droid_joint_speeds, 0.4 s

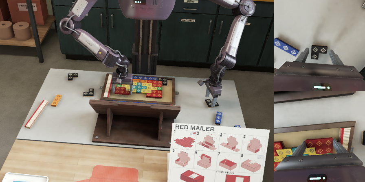R joints 13 39 -69 102 -54 -58 121, 232 -110 25, 0 0 -100, -1 -100 0, 89. L joints -16 68 -32 97 -43 -27 16, 249 393 22, 0 0 -100, -96 -29 0, 72. Torso joints 931. Base. Camera 1594 49 1204, -76 -4 -65, -8 100 2

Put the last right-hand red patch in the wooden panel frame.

[0.00, -0.02, -0.06, -0.06, 0.13, 0.01, -0.08, 0.23, 0.05, -0.12, -0.05, -0.16, 0.07, -0.01, -0.13, 0.35, 0.000, 0.000, 0.000, 0.000]
